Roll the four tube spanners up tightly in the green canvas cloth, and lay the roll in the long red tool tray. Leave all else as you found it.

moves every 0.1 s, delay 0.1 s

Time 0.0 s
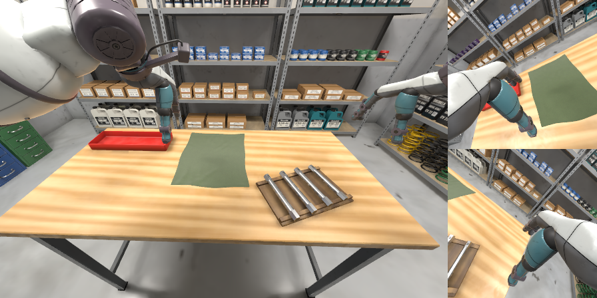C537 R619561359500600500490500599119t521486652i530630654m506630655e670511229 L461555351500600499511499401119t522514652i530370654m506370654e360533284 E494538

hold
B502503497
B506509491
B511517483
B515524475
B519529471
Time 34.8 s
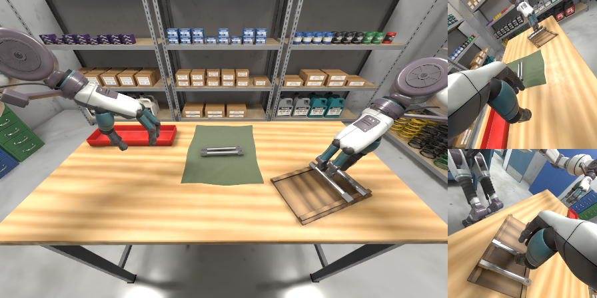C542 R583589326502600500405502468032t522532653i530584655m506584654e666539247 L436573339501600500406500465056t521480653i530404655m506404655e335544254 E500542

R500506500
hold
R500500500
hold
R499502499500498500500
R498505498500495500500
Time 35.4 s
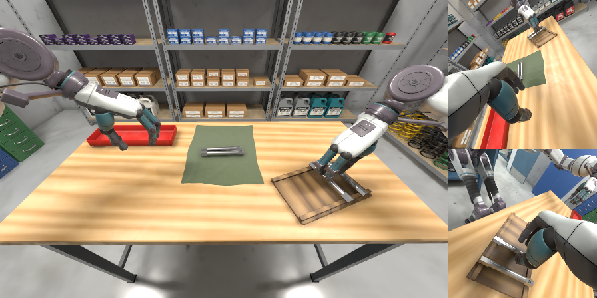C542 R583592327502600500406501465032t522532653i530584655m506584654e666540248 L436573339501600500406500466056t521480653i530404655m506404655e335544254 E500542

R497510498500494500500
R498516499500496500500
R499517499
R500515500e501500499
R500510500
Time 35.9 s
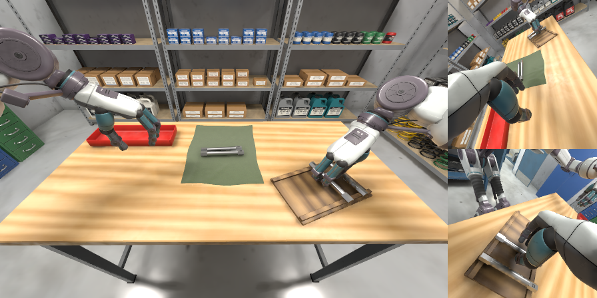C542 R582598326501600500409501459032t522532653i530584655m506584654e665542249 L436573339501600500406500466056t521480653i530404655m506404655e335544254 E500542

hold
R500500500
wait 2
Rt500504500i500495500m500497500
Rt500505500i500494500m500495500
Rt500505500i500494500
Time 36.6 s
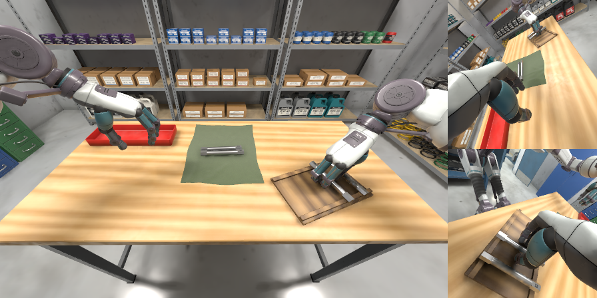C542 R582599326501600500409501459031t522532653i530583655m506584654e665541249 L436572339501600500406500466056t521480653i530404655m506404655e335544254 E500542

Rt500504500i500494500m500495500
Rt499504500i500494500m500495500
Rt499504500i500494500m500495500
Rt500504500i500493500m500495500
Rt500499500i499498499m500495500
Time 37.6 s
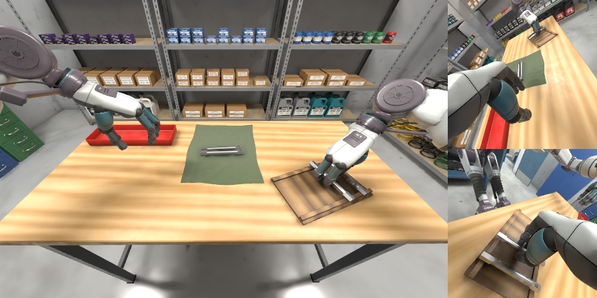C542 R582599326501600500409501459014t521537654i529572654m506570655e665541249 L436572339501600500406500466056t521480653i530404655m506404655e335544254 E500542

Rt502520494i500488496m501495497
Rt502518494
Rt502518494m501494497
Rt502518495
Ri499488496
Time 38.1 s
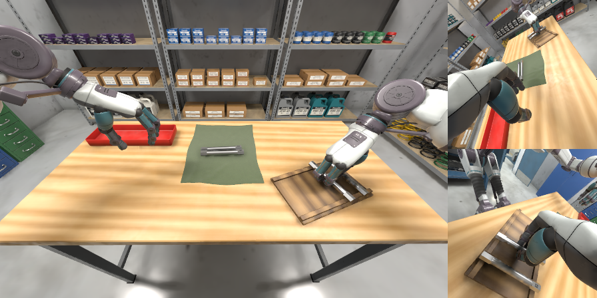C542 R582599326501600500409501459010t521540653i530571655m506571654e665541249 L436572339501600500406500466056t521480653i530404655m506404655e335544254 E500542

hold
R500494500500501500500
R500484500500503499500
R498473501499506499500
R496466502499509498500
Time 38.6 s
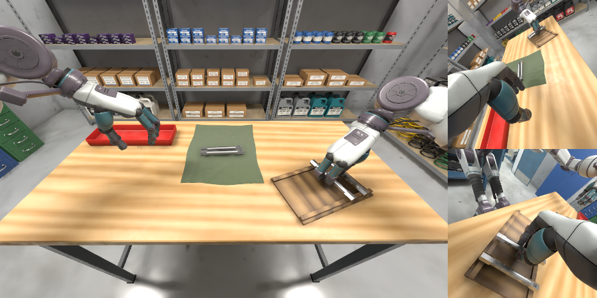C542 R582596326502600500408502461010t521540653i529571655m506571654e665540249 L436572339501600500406500466056t521480653i530404655m506404655e335544254 E500542

R490469506498513498500
R481481511498516497500
R474492515498517497500e494495516
R470498517498518497500e492495520
R469499518498518497500
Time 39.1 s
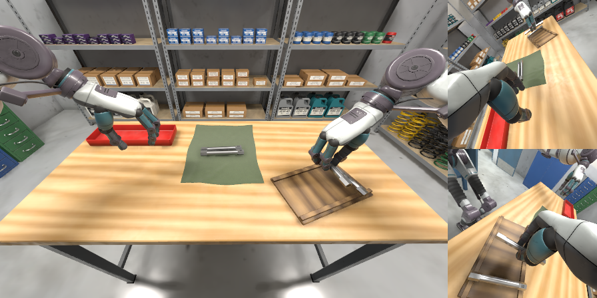C542 R576585329506600497402505481010t521540653i529571655m506571654e664538253 L436572339500600500406500466056t521480653i530404655m506404655e335544254 E500542

R469501517499518498500
R469500518499518498500
R469500518499518497500
R469500518499519497500e487494524
R469500518499519497500e487493523
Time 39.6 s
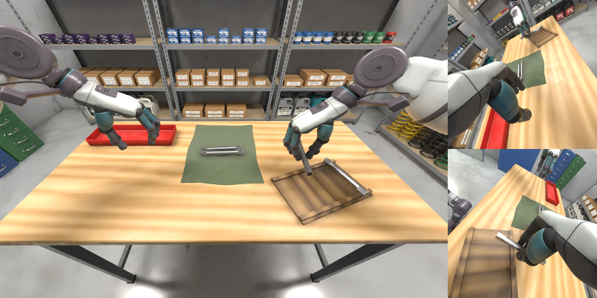C542 R559584339510599489402512516010t521540653i529571655m506571654e658537265 L436572339500600500406500466056t521480653i530404655m506404655e335544254 E500542

R470500518499518497500e485494525
R470500518499518497500e483493526
R469501518498518498500e482492526
R469500518499518498500e481492526
R470501518499518497500
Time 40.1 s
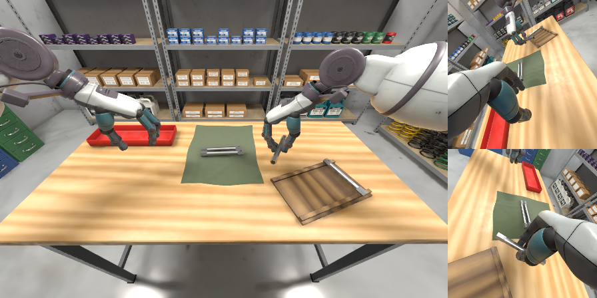C542 R543585348511598482414518547010t521540653i529571655m506571654e650534279 L436573339500600500406500465056t521480653i530404655m506404655e335544254 E500542

R470500518499518496500
R469500518498518497500
R469500518499518497500
R470501518499518497500e472490527
R470501518499518496500e470489527
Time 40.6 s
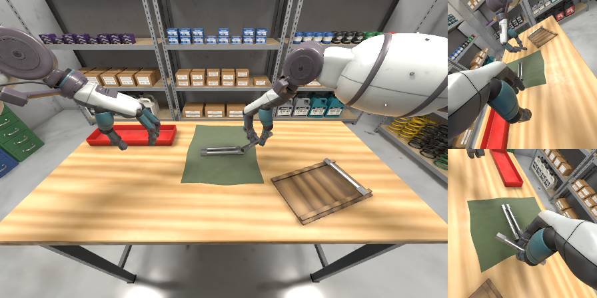C542 R527585357509596475435525572010t521540653i529571655m506571654e637530294 L436573339500600500406500466056t521480653i530404655m506404655e335544254 E500542

R470500518498519496500e469489526
R469499518499518497500e467488525
R470501518499518497500
R470501518499518497500
R471502517498518496500
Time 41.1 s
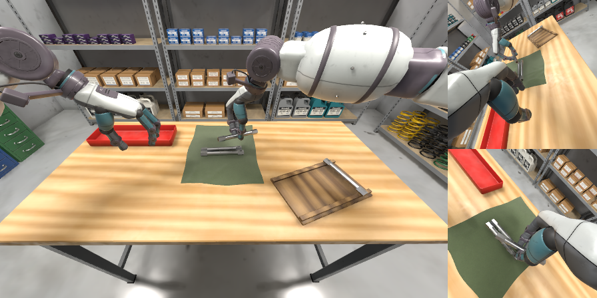C542 R513585366506595469461530587010t521540653i529571655m506571654e621524308 L436573339500600500406500466056t521480653i530404655m506404655e335544254 E500542

R473503516498518496500
R478510513499515497500
R486519508500512498500e481501510
R494526503500509499500
R499526502500506499500
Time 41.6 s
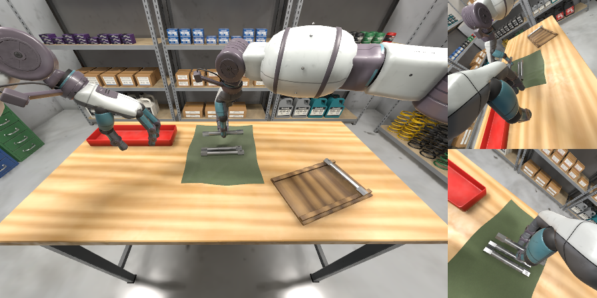C542 R499590374501594465493535593010t521540653i529571655m506571654e604523317 L436573339500600500406500465056t521480653i530404655m506404655e335544254 E500542

R500522501500504499500
R500517500500503499500
R500510499
R500504499
Rt503518494i500488495m500495498
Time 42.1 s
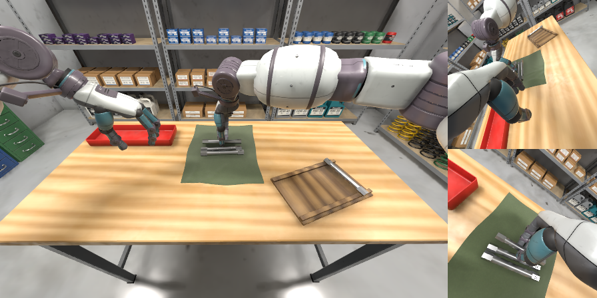C542 R498600374500593464500536593010t521540653i529571655m506571654e602527318 L436573339501600500406500466056t521480653i530404655m506404655e335544254 E500542

hold
hold
Rt501509498i500494498m500497499
Rt500500501i499500500m500499500
Rt500499500i500501500m500501500
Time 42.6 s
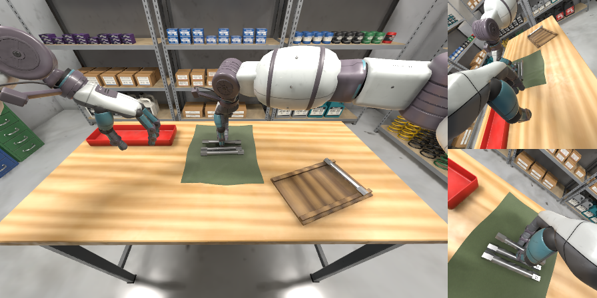C542 R498600374500594465500535594010t521540653i530570654m506571654e602528318 L436573339501600500406500466056t521480653i530404655m506404655e335544254 E500542

hold
Rt500500499i500501500m500502500
Rt500499500i500502500m500502500
Rt500496500i500507500m500507500
Rt500493500i500510500m500510500
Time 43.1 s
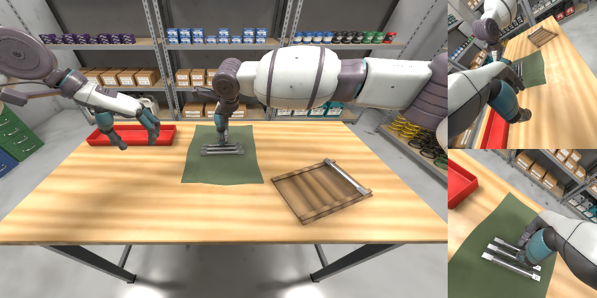C542 R498600374500594465500535594014t521538653i530572654m506573655e602528318 L436573339501600500406500465056t521480653i530404655m506404655e335544254 E500542

Rt500493500i500510500m500510500
Rt500496500
hold
hold
R500500501
R500499502
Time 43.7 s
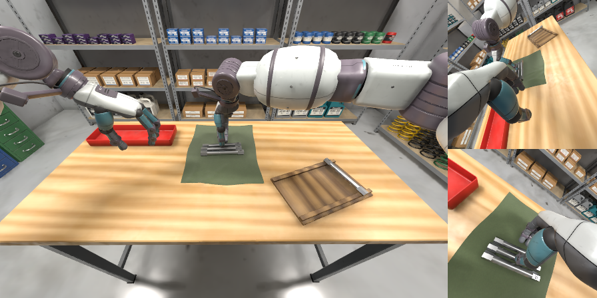C542 R498600374500594465500535594032t521531653i530584654m506584654e602528318 L436573339501600500406500466056t521480653i530404655m506404655e335544254 E500542

R500499500
R500498496
R500499492
R500499491e503495498
R500500490
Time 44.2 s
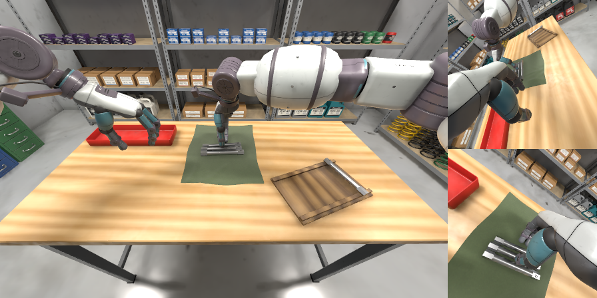C542 R498599373500594465500535594032t521531653i530584654m506584654e603527318 L436573339501600500406500466056t521480653i530404655m506404655e335544254 E500542

R500499491
R500500493
R500499495
R500497497
R500491500
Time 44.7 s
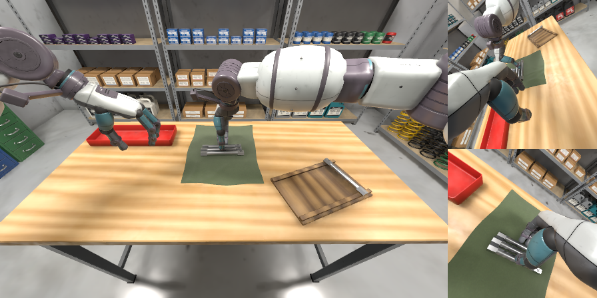C542 R498600369500594465500535594033t521531653i530584654m506585655e604527317 L436573339501600500406500466056t521480653i530404655m506404655e335544254 E500542

R500485501500498501500
R500481501501492501500
R503480499501487502500
R508480497502484503500e516494491
R517484493502483503500e525497486
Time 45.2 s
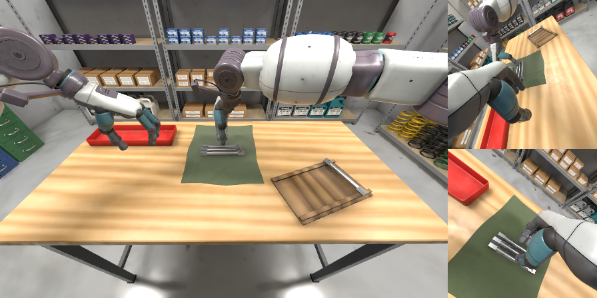C542 R498592369502594466490534593033t521531653i530584654m506584655e606524316 L436573339501600500406500466056t521480653i530404655m506404655e335544254 E500542

R527489489502482503500e535503480
R535494486502482504500e540505475
R538497485502482504500
R539497485502483504500
R539498485501483503500
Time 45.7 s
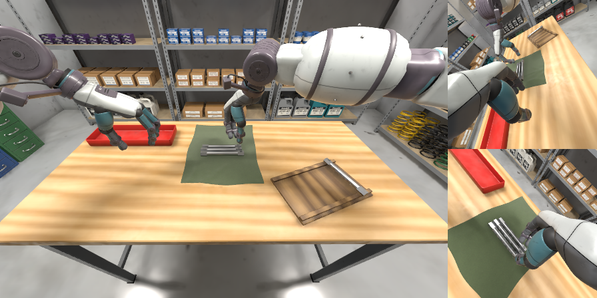C542 R513586363507596472459528586033t521531653i530584654m506584655e624525305 L436573339501600500406501466056t521480653i530404655m506404655e335544254 E500542

R539498485501482503500e535509469
R538498485501482503500e533505468
R539497485502482503500
R539497485502483503500
R539497485501483503500
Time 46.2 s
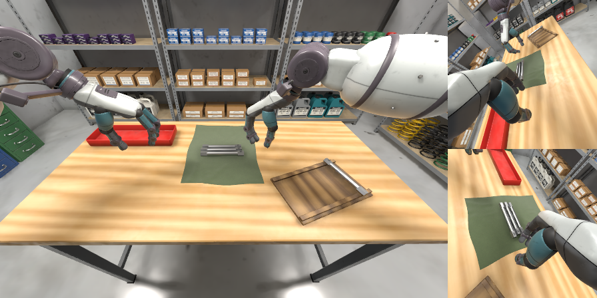C542 R533585355510597478431522569033t521531653i530584654m506584655e642529288 L436573339501600500406501465056t521480653i530404655m506404655e335544254 E500542

R539498485501482503500
R539497485501482503500e522504468
R539498485501482503500
R539497485501482503500
R539498485501482503500
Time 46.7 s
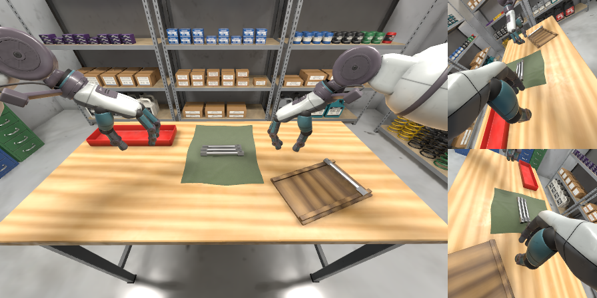C542 R554584348510598485412515544033t521531653i530584654m506584655e655534271 L436573339501600500406501466056t521480653i530404655m506404655e335544254 E500542

R539497485501482502500
R539497485502482502500
R539498485502483503500e511502475
R540498485501483503500e510501476
R540498486501482502500e508500479
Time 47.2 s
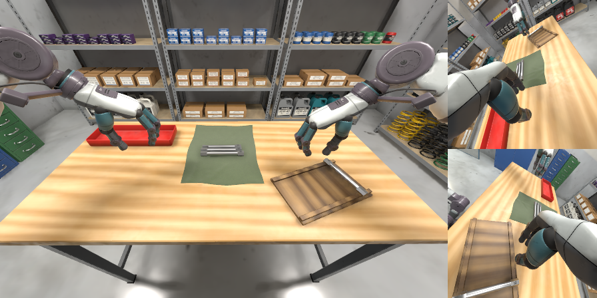C542 R574582340508599493401509514033t521531653i530584654m506584655e663536255 L436573339501600500406501465056t521480653i530404655m506404655e335544254 E500542

R539497486501482502500e507499480
R536500486501483502500
R532504488501484502500
R524510492500485501500
R513518496500487501500
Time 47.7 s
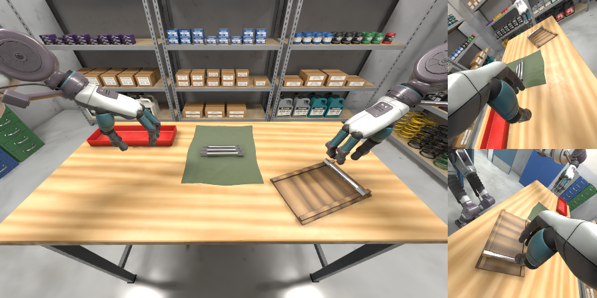C542 R593583333504600499402503483033t521531653i530584654m506584655e667537245 L436574339501600500406500465056t521480653i530404655m506404655e335544254 E500542

R505521499500490501500
R501520500500492501500
R500513500500495500500
R500507500
R500501500
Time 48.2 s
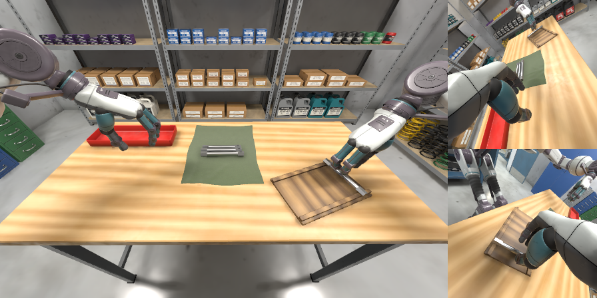C542 R597591331501600500406501466033t521531653i530584654m506584655e667540245 L436574339501600500406500466056t521480653i530404655m506404655e335544254 E500542

hold
hold
R500507500
R500513500
R500517500
R500515500
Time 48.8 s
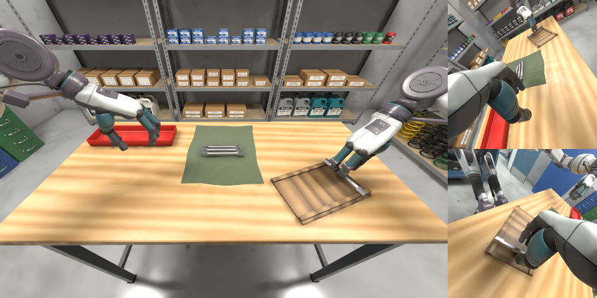C542 R597594331502600500406502466033t521531653i530584654m506584655e667540246 L436574339501600500406500466056t521480653i530404655m506404655e335544254 E500542

R500512500
R500509500
hold
hold
R500500500
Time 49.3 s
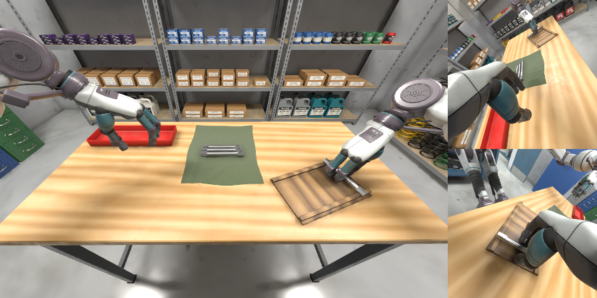C542 R597600331502600500406501466033t521531653i530584654m506584655e666542246 L436574339501600500406500466056t521480653i530404655m506404655e335544254 E500542

hold
Rt500503500i500499500m500498500
Rt500506500i500496500m500495500
Rt500506500
Rt500505500i500496500m500495500
Rt500505500i500496500m500495500
Rt500504500i500496500m500495500
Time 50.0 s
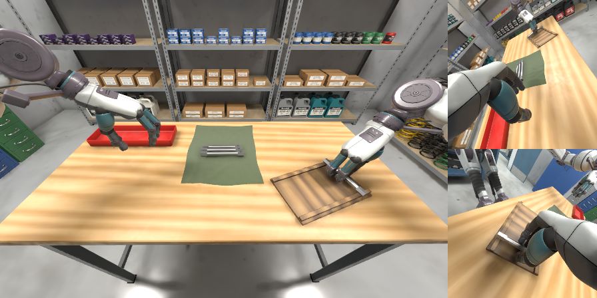C542 R597600331502600500406501466022t521537653i530580654m506579655e666542245 L436574339501600500406500465056t521480653i530404655m506404655e335544254 E500542

Rt500505500i500495500m500495500
Rt500505500i500495500m500495500
Rt500502500i500495500m500498500
Rt500502499i500499500
Rt501508497i500496498m500497498
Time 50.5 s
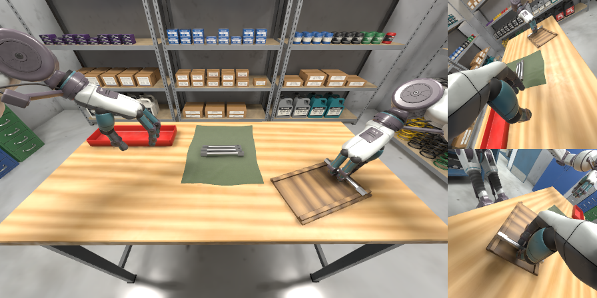C542 R597600331502600500406502466012t521541654i530574655m506574655e666542246 L436574339501600500406500466056t521480653i530404655m506404655e335544254 E500542

Rt501515495i500493497m500495497
Rt502519494i500490496m500494497
hold
hold
R500488500500502500500i499490497
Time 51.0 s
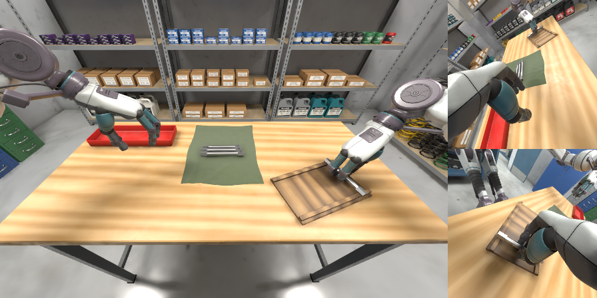C542 R597600331502600500406501466010t522543653i530574654m506573654e666542245 L436574339501600500406500466056t521480653i530404655m506404655e335544254 E500542

R499477500500505500500e502492495
R496467501501508500500e502488495
R491465503501511501500e502492494
R481474507500514501500e501496498
R472487510500517501500
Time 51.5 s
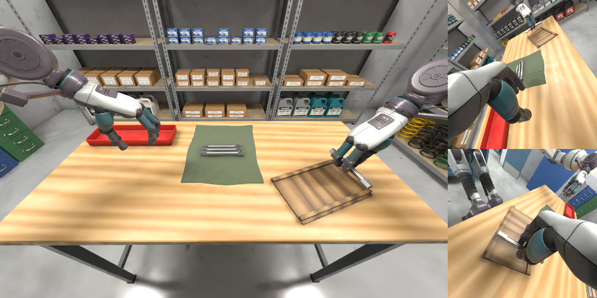C542 R595588332501600501403502476010t522543653i530574654m506573654e667538243 L436573339501600500406500466056t521480653i530404655m506404655e335544254 E500542

R465496513500519501500
R462498514500519501500
R461499514501519501500
R462499514501519501500
R462499513501519501500e495496514
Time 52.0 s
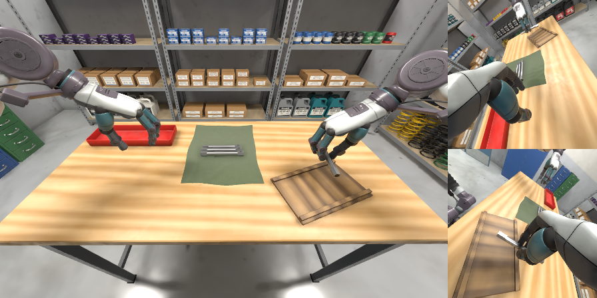C542 R578584338501600500400501509010t522543653i530574654m506573654e666538248 L436573339500600500406500466056t521480653i530404655m506404655e335544254 E500542

R461499513501519501500
R461499514502519501500
R461500514502519501500
R461500513501519501500
R461499513501519501500e488495526
